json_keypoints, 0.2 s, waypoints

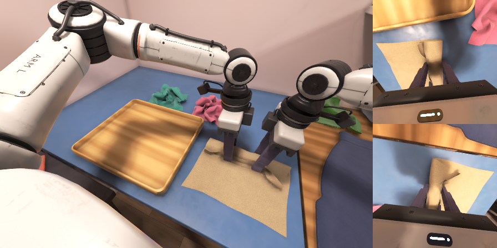R 476 6 17, -2 12 -99, -99 -12 0, 43. L 466 88 16, 1 -12 -99, 99 12 -1, 45. Base. Head 32 42. Camera 141 44 397, 63 39 -67, 53 -85 0
{"right": {"points": [477.8, -8.2, 136.3, 507.4, 10.2, 17.1, 444.4, 2.3, 17.2]}, "left": {"points": [465.1, 102.8, 135.2, 498.3, 91.8, 15.9, 433.9, 84.3, 16.3]}, "base": [0.0, 0.0, 0.000], "head": [0.558, 0.733]}

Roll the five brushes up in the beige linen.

{"right": {"points": [476.0, -8.3, 135.7, 506.1, 9.9, 17.0, 445.4, 2.5, 16.2]}, "left": {"points": [463.5, 102.4, 134.8, 497.1, 92.0, 16.0, 435.9, 84.4, 15.4]}, "head": [0.561, 0.733]}
